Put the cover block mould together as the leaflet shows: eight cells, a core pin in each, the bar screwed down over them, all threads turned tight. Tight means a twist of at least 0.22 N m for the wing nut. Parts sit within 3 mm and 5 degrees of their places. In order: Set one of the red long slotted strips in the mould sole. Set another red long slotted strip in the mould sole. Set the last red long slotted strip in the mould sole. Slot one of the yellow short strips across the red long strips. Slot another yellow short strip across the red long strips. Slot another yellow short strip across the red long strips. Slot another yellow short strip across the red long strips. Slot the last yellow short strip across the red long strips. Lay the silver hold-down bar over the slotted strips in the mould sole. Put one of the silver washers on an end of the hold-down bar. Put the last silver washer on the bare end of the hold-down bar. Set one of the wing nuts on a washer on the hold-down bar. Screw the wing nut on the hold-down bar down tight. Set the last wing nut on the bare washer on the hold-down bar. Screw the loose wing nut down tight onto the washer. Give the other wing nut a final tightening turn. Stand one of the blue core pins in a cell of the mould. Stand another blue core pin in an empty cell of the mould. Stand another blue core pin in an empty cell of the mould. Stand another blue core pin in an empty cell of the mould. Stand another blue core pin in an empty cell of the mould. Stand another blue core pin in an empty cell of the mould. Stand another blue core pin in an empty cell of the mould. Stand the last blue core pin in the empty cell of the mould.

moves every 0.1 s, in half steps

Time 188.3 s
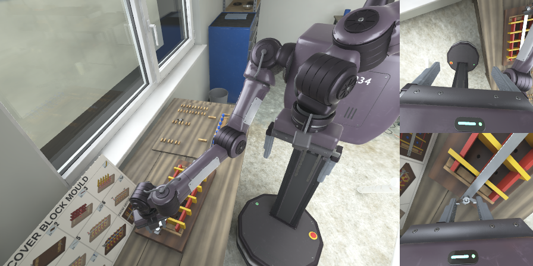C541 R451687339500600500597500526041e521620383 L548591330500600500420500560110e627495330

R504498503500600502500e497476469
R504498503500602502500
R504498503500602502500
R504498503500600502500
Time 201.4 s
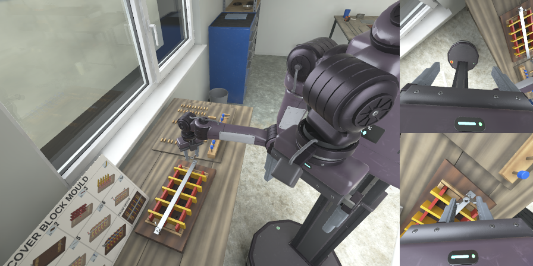C541 R482682420500600500592500540041e567629391 L538581302500600500443500582110e613485277

B507510488
hold
hold
R499508506 B500500500
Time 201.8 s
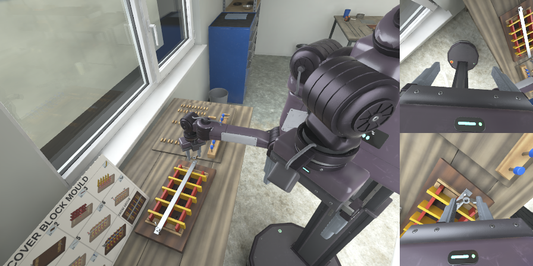C541 R484682421500600500592500538041e568629389 L538581302500600500445500584110e611485274

R498512500
R497508493
R499502494500498500500
R502502498
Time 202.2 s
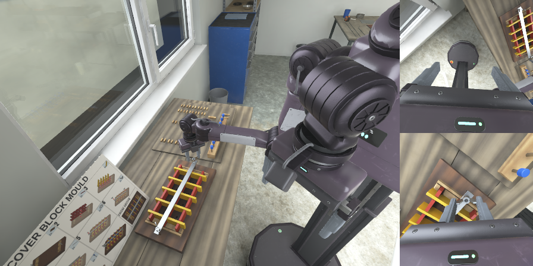C541 R483684421500600500592500539041e567628388 L537581301500600500445500584110e611485274

hold
hold
hold
hold
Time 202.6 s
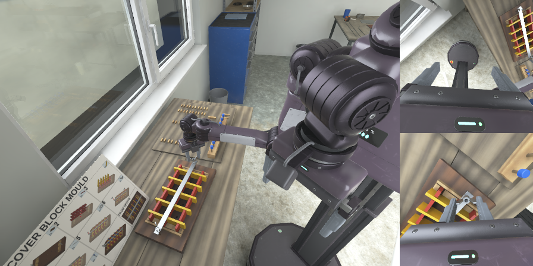C541 R483685421500600500592500539041e567628388 L537581301500600500445500584110e611485274

R502498498
hold
R505498497500500502500
R505498495
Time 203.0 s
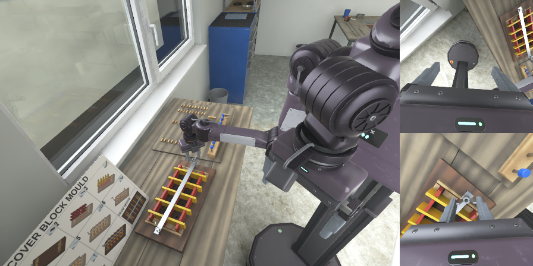C541 R483685421500600500592500539041e567629388 L537581301500600500445500584110e611485274

R505498495
hold
R502502498
R502506500
